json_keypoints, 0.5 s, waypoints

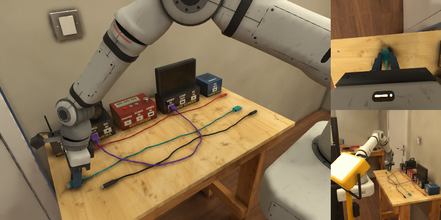R 538 492 15, 2 26 -97, 99 -10 0, 20. Base. Camera 36 528 500, 68 -50 -53, -62 -78 -6
{"arm": {"points": [534.8, 460.5, 131.3, 517.8, 493.7, 15.5, 557.3, 489.6, 15.3]}, "base": [0.0, 0.0, 0.000]}

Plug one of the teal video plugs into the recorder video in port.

{"arm": {"points": [546.0, 450.2, 206.3, 556.2, 481.7, 90.5, 572.3, 469.8, 90.4]}, "base": [0.2, 0.0, 0.000]}
